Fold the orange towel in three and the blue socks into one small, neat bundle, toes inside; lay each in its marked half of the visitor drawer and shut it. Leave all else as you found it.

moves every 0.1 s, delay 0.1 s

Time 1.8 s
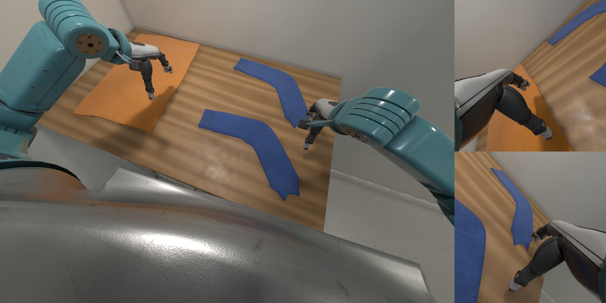C566 R562597310500600500531500595096t515488623i521606624m504606625e614570249 L449587348500600500469500405096t515512623i521394624m504394625e385567288

hold
R493494508t500506501i500494501m500494500e497492513 L509500505t500494501i500506501m500506500
R483485521t500511501i500489501m500488500e491478531 L523500513t500489501i500511501m500512500
R476479530t500511501i500488501m500488500e487467541 L533500520t500489501i500512501m500512500
R474478532t500512500i500488500m500488500e484462541 L536500521t500488500i500512500m500512500
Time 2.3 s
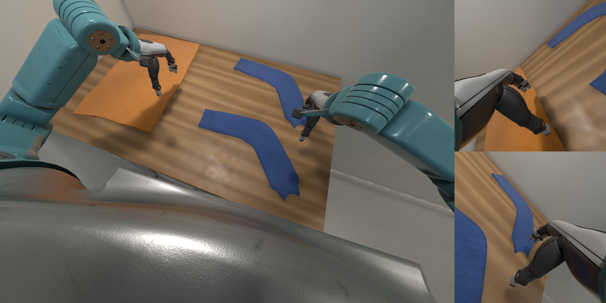C566 R557593316500600500531500595086t515496624i521597626m504598625e612567255 L455587352500600500470500405086t515504624i521403626m504402625e389569292

R481483523t500512500i500489500m500488500e487470529 L528500515t500488500i500511500m500512500
R491491511t500512500i500489500m500488500e494485512 L513500507t500488500i500511500m500512500
Rt500512500i500489500m500488500 Lt500488500i500511500m500512500
Rt500506500i500494500m500493500 Lt500494500i500506500m500507500
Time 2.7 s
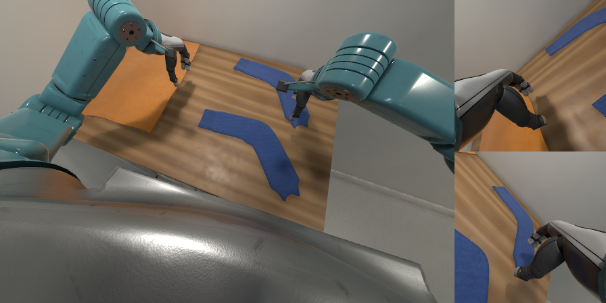C566 R551588324500600500531500595058t515510624i521583626m504583625e607555267 L464587357500600500470500405058t515490624i521417626m504417625e401573301

Rt500509499i500494499m500497499 Lt500491499i500506499m500503499
Rt500500499i500497500m500497500 L500500500t499500500i500503500m500503500
Rt500503500i500497500m500496500 Lt500497500i500503500m500504500
Rt500507500i500494500m500497500 L501500501t501492499i500506499
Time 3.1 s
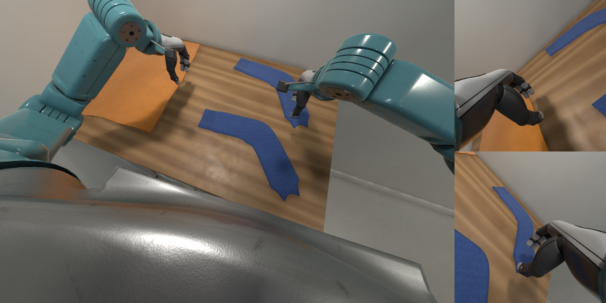C566 R551588324500600500531500595044t515517624i521576625m504577625e607555267 L464588357500600500470500405045t515483624i521424625m504423625e401573301

Rt502523496i500485497m500493498 L504500505t502477495i500515497m500507498
Rt500500501i500499500m500499500 L509501511501499499500t500499500i500501500m500501500e515510505
Rt500494501i500505501m500501501 L515502517502497498500t499507501i500495501m500499500e527517507
L521504520502496499500m500497501e536520509
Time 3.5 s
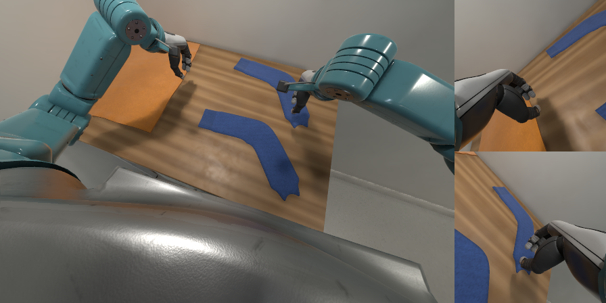C566 R551588324500600500531500595028t516527624i521568625m504572624e607555267 L467588360501600501471501404027t516472623i521432624m504428624e404574302

L526505522502497499500e544519510
L531506520501497500500e549518508
L533507516500497501500e550514506
L532507511499498501500e547510504
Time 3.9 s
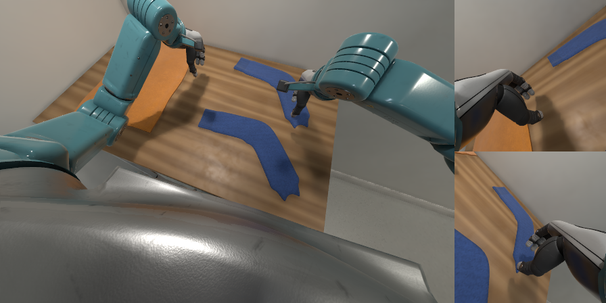C566 R551587324500600500531500595039t515520624i521574626m504574626e607555267 L478590368502600502475502403040t515481624i521426625m504426625e421582306

L528506506499499501500e540507501
L521504503499499501500e530505500
L512502501e517502500
hold
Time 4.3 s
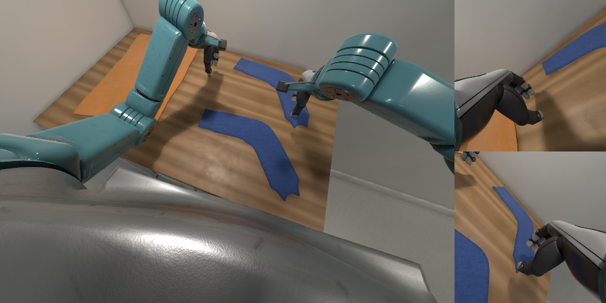C566 R551588324500600500531500595040t515520624i521574626m504574626e607555267 L489592371500600500477500403040t515481624i521426625m504426625e438585307

L501500500
hold
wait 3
R497502500499500502500
R492505499498500505500e499501500
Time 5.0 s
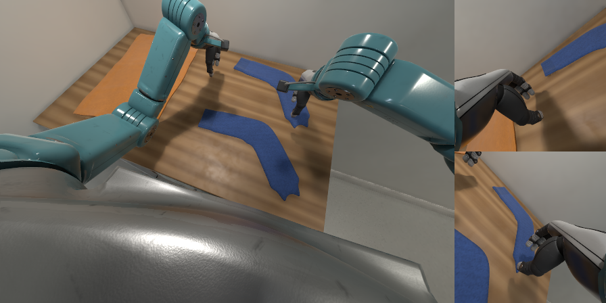C566 R551588324500600500531500595040t515520624i521574626m504574626e607555267 L489592371500600500477500403040t515481624i521426625m504426625e440586307

R485508498497500509500e499501501
R480510497495501513500e499501501
R474512495493502517500e498503501
R469512494492503520500e498504500
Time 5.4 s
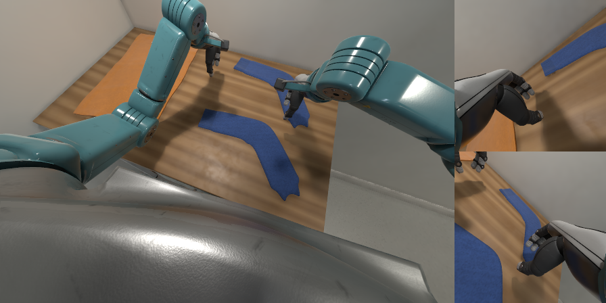C566 R544590323488599495530508595040t515520624i521574626m504574626e607555267 L489592371500600500477500403040t515481624i521426625m504426625e440586307

R464512492490504524500e497505500
R459510490486507528500e497505500
R456506489483509531500e497505501
R454501489481512534500e497506501
